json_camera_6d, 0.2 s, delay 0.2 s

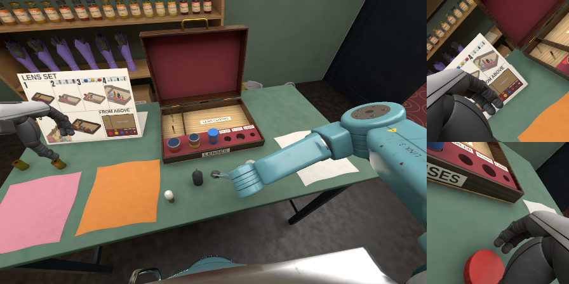R 120 143 603, 0 64 77, 53 -65 55, 70, tips 15 5 125, 21 89 125, 4 89 125. L -356 0 379, 0 64 77, 13 76 -64, 56, tips 15 -11 125, 21 -82 125, 4 -82 125. Base. Head -8 50. Camera 584, 0 -64 -77
{"right": {"position": [0.120, 0.143, 0.603], "rotation": [-0.848, -0.406, 0.340, 0.530, -0.649, 0.546], "gripper": 0.070, "thumb": [0.015, 0.005, 0.125], "index": [0.021, 0.089, 0.125], "middle": [0.004, 0.089, 0.125]}, "left": {"position": [-0.356, 0.000, 0.379], "rotation": [0.991, -0.098, 0.087, 0.131, 0.761, -0.636], "gripper": 0.056, "thumb": [0.015, -0.011, 0.125], "index": [0.021, -0.082, 0.125], "middle": [0.004, -0.082, 0.125]}, "base": [0.000, 0.000, 0.000], "head": [-0.141, 0.871]}

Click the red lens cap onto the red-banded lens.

{"right": {"position": [0.120, 0.151, 0.614], "rotation": [-0.849, -0.407, 0.339, 0.529, -0.650, 0.546], "gripper": 0.070, "thumb": [0.015, 0.004, 0.125], "index": [0.021, 0.089, 0.126], "middle": [0.004, 0.090, 0.125]}, "left": {"position": [-0.356, 0.000, 0.379], "rotation": [0.991, -0.098, 0.087, 0.131, 0.761, -0.635], "gripper": 0.056, "thumb": [0.015, -0.011, 0.124], "index": [0.021, -0.082, 0.125], "middle": [0.004, -0.082, 0.125]}, "base": [0.000, 0.000, 0.000], "head": [-0.140, 0.872]}
